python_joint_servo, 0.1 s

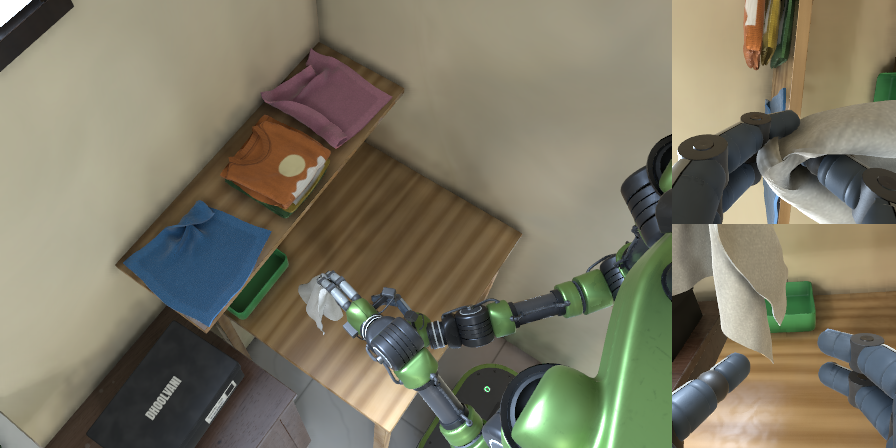R joints -50 -16 101 -36 -7 135, 465 71 986, 97 7 -25, 8 -100 0, 43, tips 0 -30 145, 12 29 146, -12 29 147. L joints -10 -11 136 4 -83 -2, 547 118 1170, 96 -25 -13, -13 0 -99, 0, tips 0 8 144, 12 1 146, -12 -2 146. Torso joints 737. Base. Camera 187 497 2493, 29 -34 -90, -81 -58 -4
right.servo_j([-0.866, -0.285, 1.768, -0.621, -0.126, 2.362])
right.gripper.move(0.043)
right.move_thumb(0.000, -0.030, 0.145)
right.move_index(0.012, 0.029, 0.146)
right.move_middle(-0.012, 0.029, 0.147)
left.servo_j([-0.180, -0.200, 2.381, 0.072, -1.441, -0.037])
left.gripper.move(0.000)
left.move_thumb(0.000, 0.008, 0.144)
left.move_index(0.012, 0.001, 0.146)
left.move_middle(-0.012, -0.002, 0.146)
torso.move(0.737)
base.move(0.000, 0.000, 0.000)

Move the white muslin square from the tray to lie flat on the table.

right.servo_j([-0.824, -0.275, 1.766, -0.125, -0.120, 1.863])
right.gripper.move(0.037)
right.move_thumb(0.000, -0.025, 0.144)
right.move_index(0.012, 0.025, 0.146)
right.move_middle(-0.012, 0.025, 0.146)
left.servo_j([-0.180, -0.200, 2.381, 0.072, -1.440, -0.039])
left.move_thumb(0.000, -0.022, 0.125)
left.move_index(0.012, 0.024, 0.131)
left.move_middle(-0.012, 0.020, 0.132)
